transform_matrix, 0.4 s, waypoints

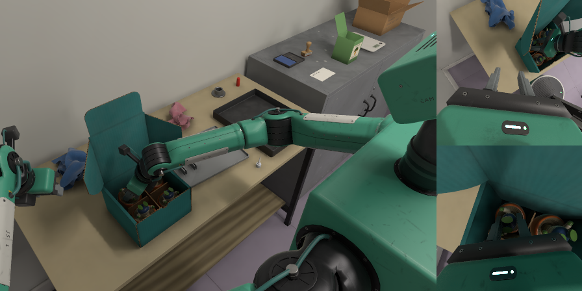R 679 203 89, 42 28 -86, 51 -86 -3, 32. L 627 415 311, 35 -33 -88, -63 -78 4, 40. Base. Camera 31 467 906, 52 -52 -68, -68 -74 4
right matrix: 0.749 0.513 0.419 0.679 0.430 -0.858 0.282 0.203 0.504 -0.031 -0.863 0.089; gripper: 0.032
left matrix: 0.695 -0.626 0.354 0.627 -0.535 -0.779 -0.327 0.415 0.480 0.038 -0.876 0.311; gripper: 0.040
base: 0.000 0.000 0.000

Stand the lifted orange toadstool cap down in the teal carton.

right matrix: 0.745 0.514 0.426 0.687 0.431 -0.858 0.281 0.208 0.509 -0.026 -0.860 0.090; gripper: 0.031
left matrix: 0.695 -0.626 0.354 0.626 -0.535 -0.779 -0.327 0.414 0.480 0.038 -0.876 0.311
